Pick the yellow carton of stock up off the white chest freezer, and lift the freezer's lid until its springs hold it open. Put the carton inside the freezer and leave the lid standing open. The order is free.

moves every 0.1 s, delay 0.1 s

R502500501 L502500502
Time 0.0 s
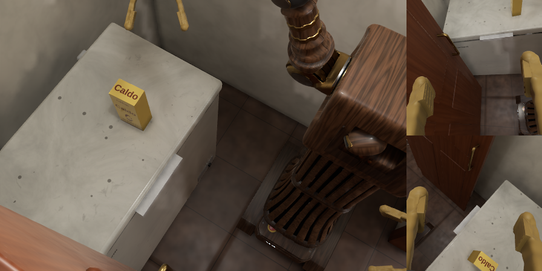C567 R477677383498564423400501504100e545646393 L579693278421556527534504594100e700668279

R500503503502499501500 L499504503500499501500
R498510505504497502500 L494512504500499503500
R495520508508495504500 L488524505501497506500
R493530511512492506500 L483535506501496509500
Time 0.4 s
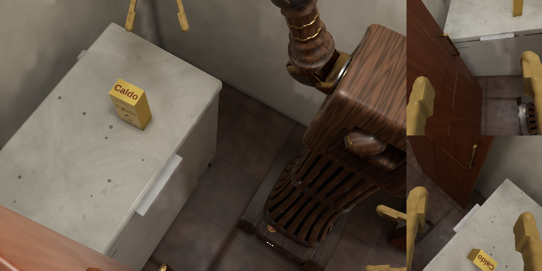C567 R476679384499567425400499501100e544647393 L577696279419553526533505594100e699669279

R490537513515490507500 L480543507502495511500
R489542515517489508500e476512477 L478547509502495512500
R487544516518489509500e476514474 L478548509502495513500
R486546516518488509500 L478549510502495513500
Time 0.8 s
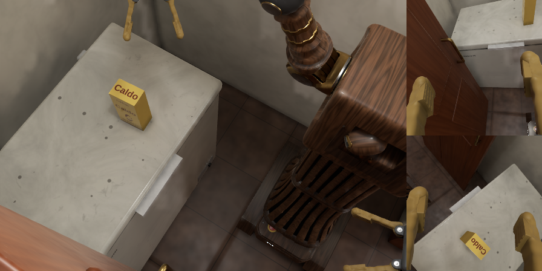C567 R472693388500579438401491488100e540649389 L570712281412542522527506596100e695673273

R485546515519488509500 L479549510502495513500
R485546515519488509500 L480548511502495513500
R485545515518488510500 L480548511502495514500
R484545514518488510500 L481549511502495514500e461566465
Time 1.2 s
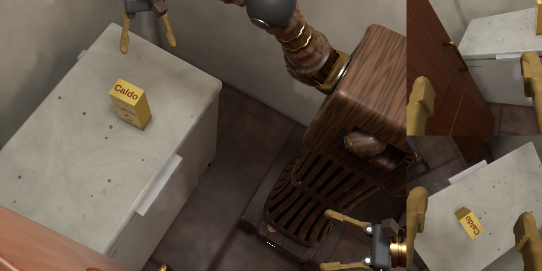C567 R466709392498590456405484472100e535652384 L562729283406528518521508598100e686685263

R484544514518488510500e481518468 L481549511503494514500e462572469
R483544514518488510500 L482548512503494514500e463576475
R482544514518488511500 L482549513503494514500e465583481
R482544513518488511500 L483550513503494514500e467584488
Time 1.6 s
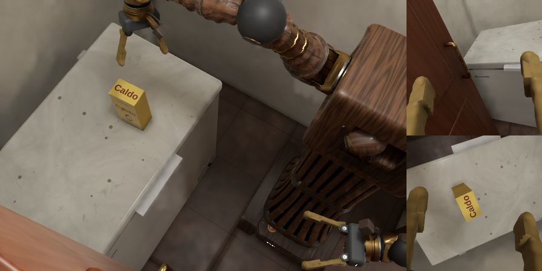C567 R460724396492596475413481455100e531656377 L556745286401512512513508599100e674706254

R482544512518488511500 L484550514503494514500
R482543512518489510500 L484550515503494514500
R481544511518489510500 L485551516502494514500
R481544511518489511500 L486551516502494514500
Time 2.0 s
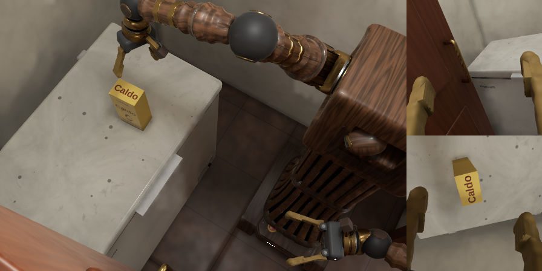C567 R454740400483598493422482440100e527660371 L549762290400495505504507600100e664733253

R481543511518488511500 L487551516502494514500
R482542510518488511500e484528474 L488551516503493514500
R482542510518488511500e483529475 L489551517503493514500
R481542509518488511500e483530478 L489550517503493514500
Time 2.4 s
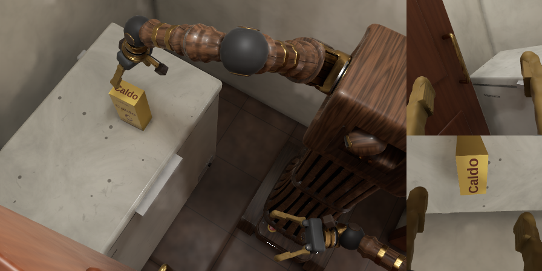C567 R447754402470595510434487426100e523666367 L545780294402479497496504600100e656756262

R482541509517489511500e482528483 L491546516502494513500
R483538508516489511500 L493540515501495511500
R487533507514491509500 L495530513501496509500
R489527506512492508500 L497522510501497506500
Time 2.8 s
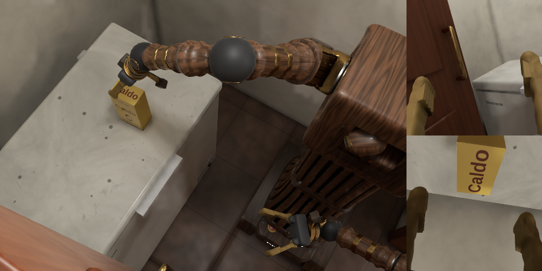C567 R441768404458588523445495417100e517671368 L541794299407465490489501599100e648771274

R492520506510494506500 L498513507501498504500
R495514505507496505500
R498507505 L501502502500499500500
R500503504502499502500
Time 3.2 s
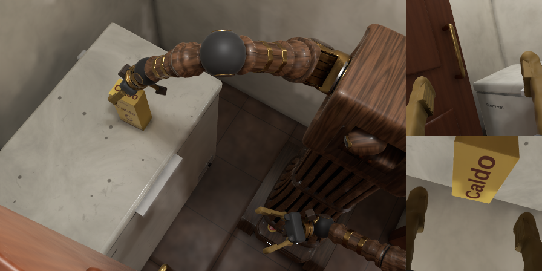C567 R438775405451583528450500413100e514672373 L541798300408462488487500599100e646774278

hold
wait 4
R502498505 L501498502
R502497506 L502498503
hold
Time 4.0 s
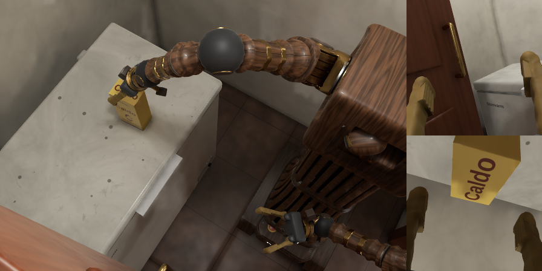C567 R438775405451582528450500413100e513672373 L541798300408463488487500599100e646774277

L502498502
hold
R502499504
hold
R502500504500500501496
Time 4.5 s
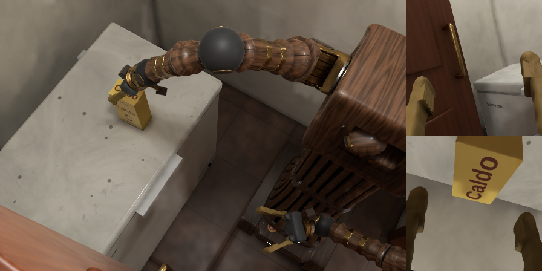C567 R438775405451582529450501413100e513672374 L541797300408463488487500599100e646774277

R502507505
R502515505500500501492
R502523506
R502528506500501500496
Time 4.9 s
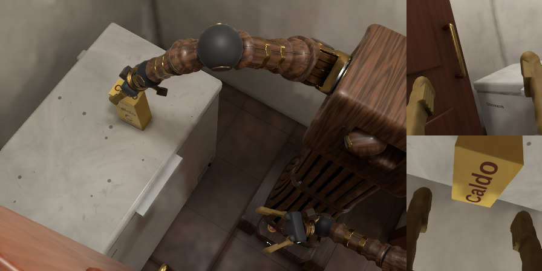C567 R438778406450582528451500413092e511673378 L541797300408463488487500599100e646774277

R503530506
R503531506500501500497
R502527506
R502522506 L501499502
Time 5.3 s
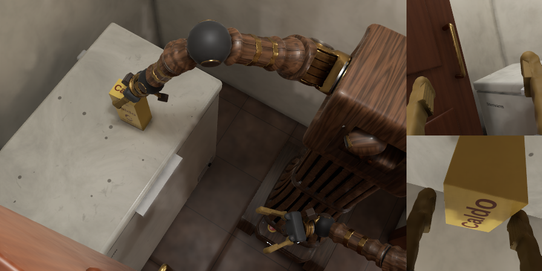C567 R438789406451582529450501413085e505679383 L541797300408463488487500599100e646774277

R502513505
R503505505
hold
R503498505500500501475
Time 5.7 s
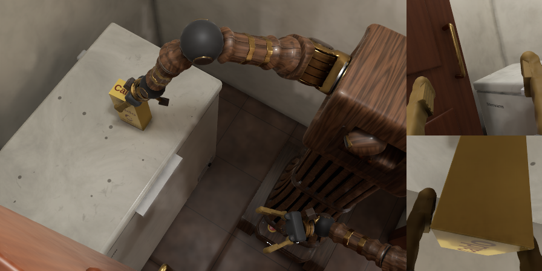C567 R438794406451582529450500413085e503681386 L541797300408463488487500599100e646774277

hold
hold
hold
hold
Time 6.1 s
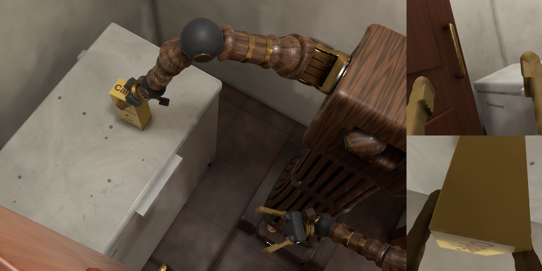C567 R438793406450582528450500413064e503681387 L541797300408463488487500599100e646774277

hold
R507495498500499500495
R512491490500498500500
R520485478500496501500
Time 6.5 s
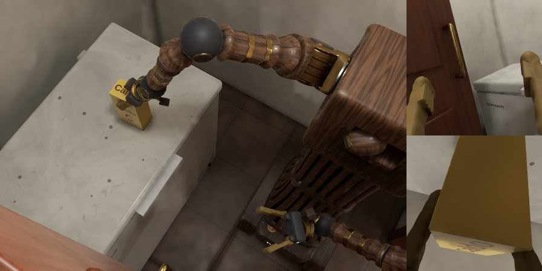C567 R439793405450582528451501413063e504680386 L541798300408463488487500599100e646774277

R526479468500495502500
R532477459500494502500
R537476453501493501500
R540479449501492501500e528487448
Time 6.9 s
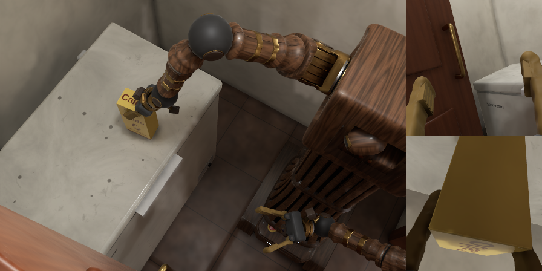C567 R449788391447581525457500410063e510673381 L541797300408463488487500599100e646774277

R542482447501492501500e530490447
R543487447501492501500e530495446
R542491448501492501500e531500441
R542494447501492501500e534503439
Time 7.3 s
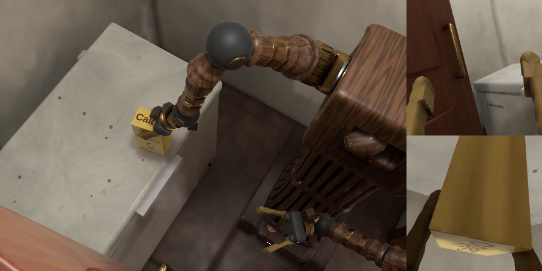C567 R462783372444580520466500406063e520667371 L541797300408463488487500599100e646774277

R543495447501492501500e538506438
R544496448501492500500
R544495448501491500500
R543495448500491500500
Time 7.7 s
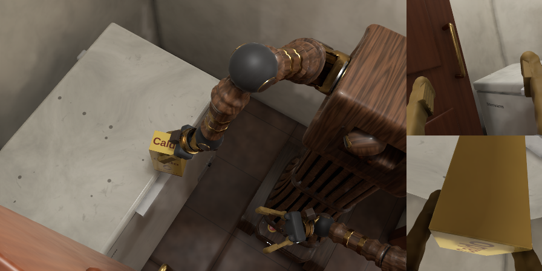C567 R476782353442580516475501403063e532665356 L541798300408463488487500599100e646774277

R543495447500491500500e548510453
R544494447500490500500e547510460
R544492446500489500500e538509471
R544490446499489500500e526505483
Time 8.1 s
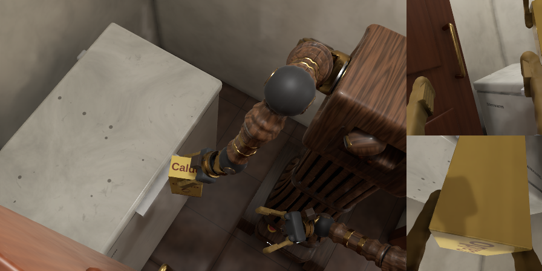C567 R490781334441580509486502401063e548665345 L541797300408463488487500599100e646774277

R543489446498489500500e517505489
R543488446498488499500e512504492
R542487446498488499500e507505493
R541487448499489499500e501506493
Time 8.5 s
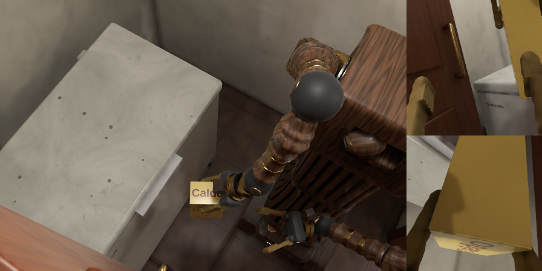C567 R504779316441581501499501400063e558664343 L541797300408463488487500599100e646774277

R537487454499490499500e495508493
R532488462499491499500e491509493
R526489469498493499500e489510493
R520491477498495499500e488511493
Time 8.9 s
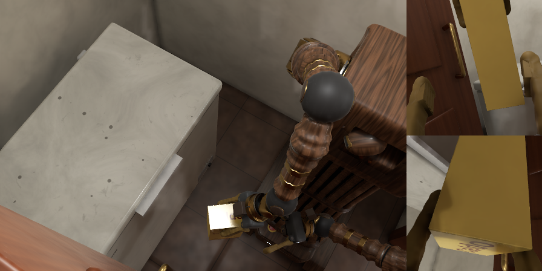C567 R515776302442582495510501400063e560663343 L541798300408463488487500599100e646774277

R514493484499496499500e488511492
Re487511492
R505495498
R503496501
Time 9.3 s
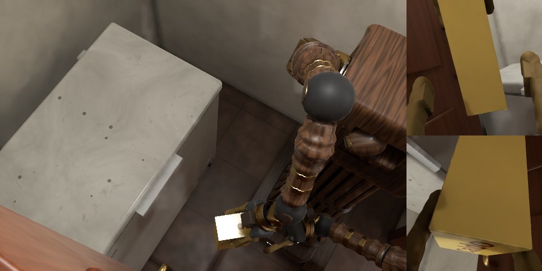C567 R518775297443582493513500401063e561663343 L541798300408463488487500599100e646774277

hold
hold
hold
L491495501
L480490499
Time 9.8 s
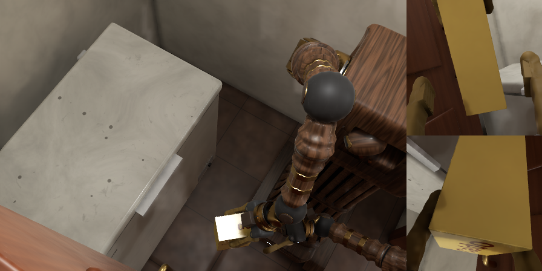C567 R518775297443582493513500401063e561663343 L540797300408463488487500599100e646774277

L466483497
L458480496500500500492
L456479496
L460481497500500500488
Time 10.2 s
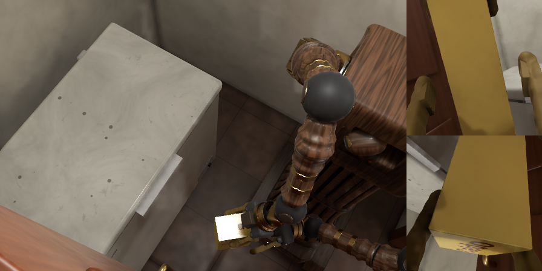C567 R518775297443582493513500401063e561663343 L527792298408462488487500599092e636771280

L467484498
L474487499
L485491500
hold
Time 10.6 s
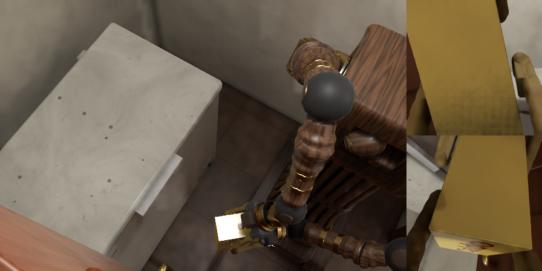C567 R518775297443582493513500401063e561663343 L517788297408462488487500599084e629768283

L500497501
L502498502499500500476
hold
hold
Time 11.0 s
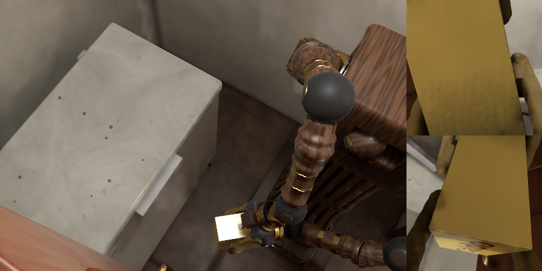C567 R518775297443582493513500401063e561663343 L516787297408462488487500599065e629768283

L502499502500500500500
hold
hold
R502499502499500500523 L502499502500500500495
hold
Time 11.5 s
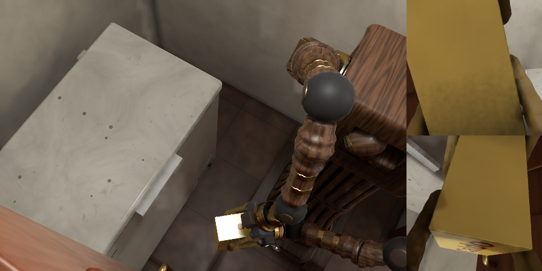C567 R518775297443582493513500401064e561663343 L516787297408462488487500599063e629768283

hold
hold
hold
hold
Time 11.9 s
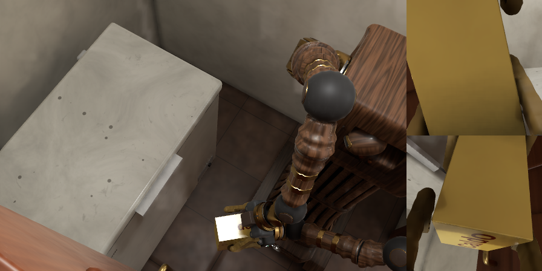C567 R518775297443582492513500401087e561663343 L516788297408463488487500599063e629768283

R502498502
R502490502
R500479502
R496464503500500501500
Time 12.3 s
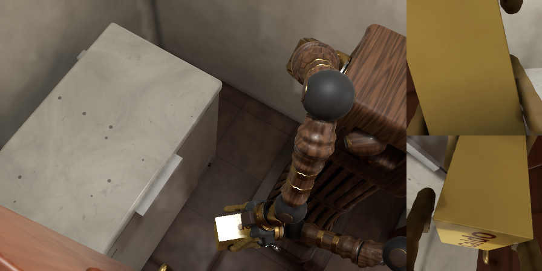C567 R518772297443582492513500401087e560662345 L516788297408463488487500599063e629768283

R490452505500499502493
R480448512499499504500
R469453519499498506485e482488526
R458471527498498508500e488495514
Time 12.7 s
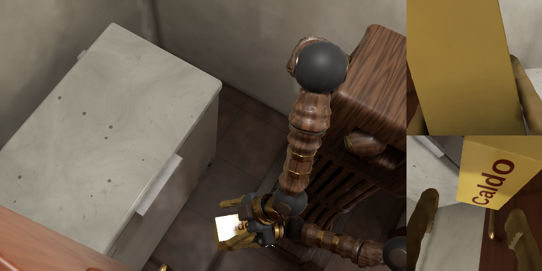C567 R512757300441580491514500401071e556654357 L516788297408462488487500599063e629768283

R450490533498498510491
R449511536498499511500
R451525537498499512490e487523467
R457536536499499512500e472532463
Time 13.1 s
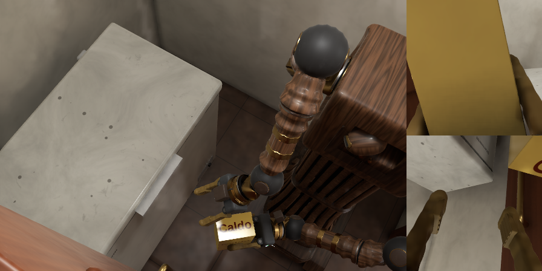C567 R494757310432572488516499401053e557653358 L516788297408463488487500599063e629768283

R462544534499499511489
R467550532499500511500
R471555530498501511489
R477558528499502511500
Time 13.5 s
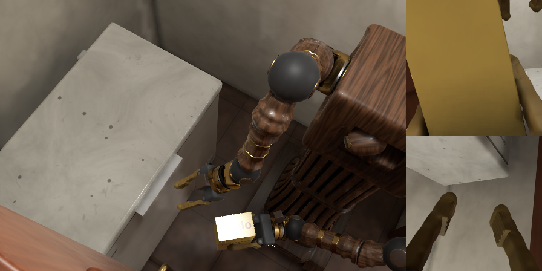C567 R481772320424563487516500401032e541665350 L516788297408463488487500599063e629768283

R483560527499503511490
R489562526499504512500
R494563525499504513492
R499563525500505513500
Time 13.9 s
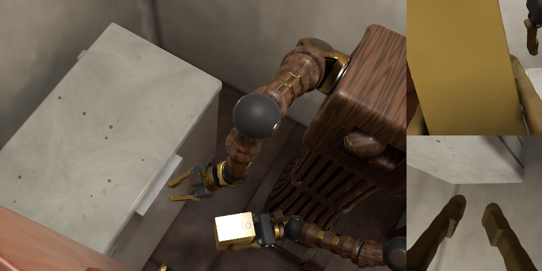C567 R476793328415552490512501401014e528688338 L516788297408463488487500599063e629768283

R503562526500505514495
R507561527500506514500
R511561528500507515500
R513560530500508516500
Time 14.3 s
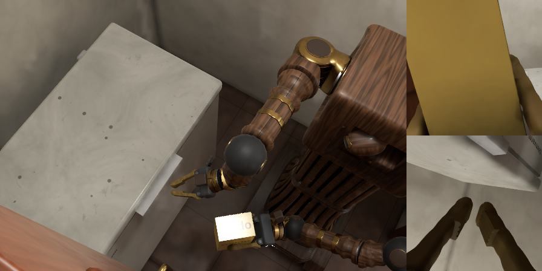C567 R476814336407537496506502400008e527718330 L516788297408463488487500599063e629768283

R515559532500508517493
R515557534500508518500
R513556536500508519500
R508552537500508519500
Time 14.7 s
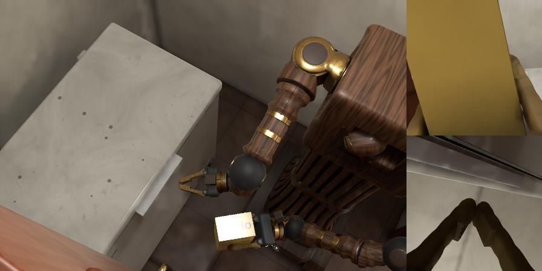C567 R480834346402517505496502400000e532750333 L516788297408463488487500599063e629768283

R501546536500508518500
R492535532500507515500
R485524526500505511500
R479512519500503507500
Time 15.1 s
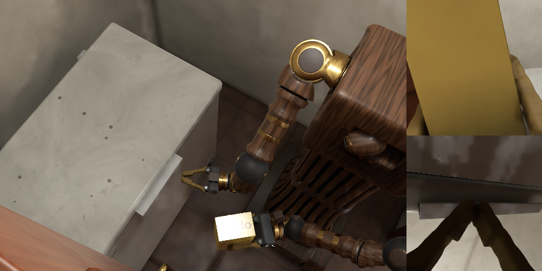C567 R478848356401498513487500401000e536773345 L516788297408463488487500599063e629768283

R478505513
R480500509
R484498506500500500500
R491497504
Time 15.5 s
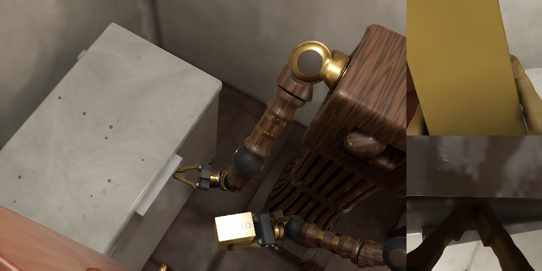C567 R471849360401495514486500401000e534777350 L516788297408463488487500599063e629768283

hold
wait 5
R502497501
hold
hold
